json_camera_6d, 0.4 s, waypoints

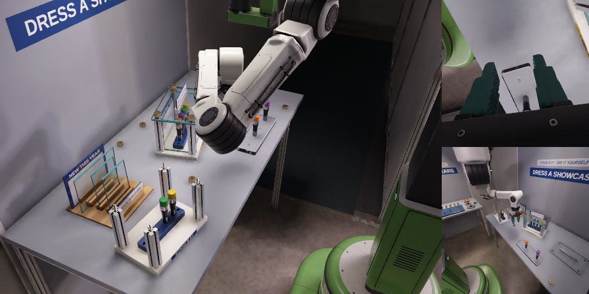R 30 -83 1287, -1 79 61, -84 -34 42, 42. Base. Camera 906, 1 -79 -61
{"arm": {"position": [0.030, -0.083, 1.287], "rotation": [-0.542, 0.507, -0.670, -0.840, -0.338, 0.423], "gripper": 0.042}, "base": [0.000, 0.000, 0.000]}

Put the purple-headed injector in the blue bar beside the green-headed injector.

{"arm": {"position": [0.106, -0.159, 1.388], "rotation": [-0.543, 0.508, -0.669, -0.840, -0.338, 0.425], "gripper": 0.042}, "base": [0.000, 0.000, 0.000]}
